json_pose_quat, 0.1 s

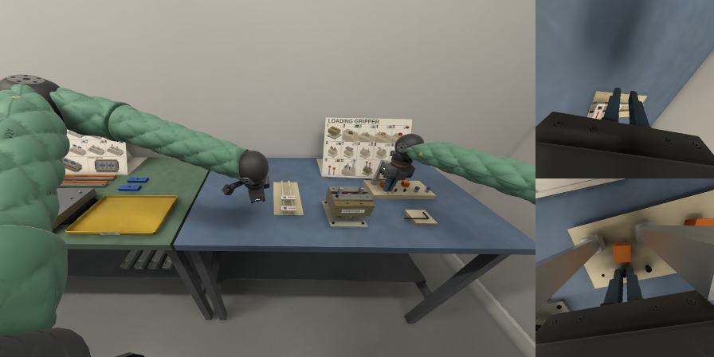R 878 -361 41, 0 0 -100, 21 -98 0, 8. L 627 173 114, 49 11 -87, 79 38 49, 15. Base. Camera 149 19 544, 79 19 -58, 23 -97 0
{"right": {"position": [0.878, -0.361, 0.041], "rotation": [0.002, 0.994, 0.108, 0.001], "gripper": 0.008}, "left": {"position": [0.627, 0.173, 0.114], "rotation": [0.180, 0.526, 0.810, 0.187], "gripper": 0.015}, "base": [0.000, 0.000, 0.000]}

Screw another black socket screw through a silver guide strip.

{"right": {"position": [0.878, -0.361, 0.053], "gripper": 0.000}}
